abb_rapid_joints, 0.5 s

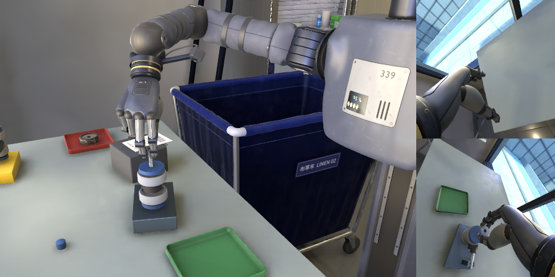R joints 110 59 -106 107 106 -51 -10, 523 -189 169, 0 0 -100, 58 81 0, 19, tips 14 30 124, 23 62 125, 6 65 125, -10 43 56, -22 42 51. L joints 41 64 -6 122 67 -103 31, 466 363 229, 0 0 -100, -100 0 0, 96, tips 15 12 123, 21 -106 124, 4 -106 125, -13 -107 122, -28 -104 102. Torso joints 633. Base. Camera 764 430 465, -48 -79 -39, -85 52 -1
T_ROB_R: MoveAbsJ [110.0,58.6,-106.3,107.3,105.9,-51.2,-9.6], vmax, fine, tool0;
T_ROB_R: g_MoveTo 18.7;
T_ROB_R: Set_thumb [14.5,29.6,124.0];
T_ROB_R: Set_index [23.5,61.6,125.3];
T_ROB_R: Set_middle [5.5,65.1,125.1];
T_ROB_R: Set_ring [-10.0,42.9,56.0];
T_ROB_R: Set_little [-21.8,41.8,50.9];
T_ROB_L: MoveAbsJ [41.1,63.8,-5.7,121.6,66.8,-102.5,31.4], vmax, fine, tool0;
T_ROB_L: g_MoveTo 96.0;
T_ROB_L: Set_thumb [15.0,12.0,123.1];
T_ROB_L: Set_index [21.1,-105.7,124.2];
T_ROB_L: Set_middle [4.0,-106.2,125.3];
T_ROB_L: Set_ring [-12.6,-106.9,121.5];
T_ROB_L: Set_little [-28.2,-104.4,102.2];
Set_torso [632.5];
Set_base [0.0,0.0,0.0];

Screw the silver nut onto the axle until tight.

T_ROB_R: MoveAbsJ [110.0,58.4,-106.2,107.2,106.0,-51.5,-9.6], vmax, fine, tool0;
T_ROB_R: g_MoveTo 3.8;
T_ROB_R: Set_thumb [15.8,40.8,121.1];
T_ROB_R: Set_index [22.6,55.7,123.7];
T_ROB_R: Set_middle [5.5,59.2,123.2];
T_ROB_R: Set_ring [-10.3,42.4,56.2];
T_ROB_R: Set_little [-21.4,41.7,51.0];
T_ROB_L: MoveAbsJ [41.2,63.7,-5.7,121.6,66.8,-102.6,31.4], vmax, fine, tool0;
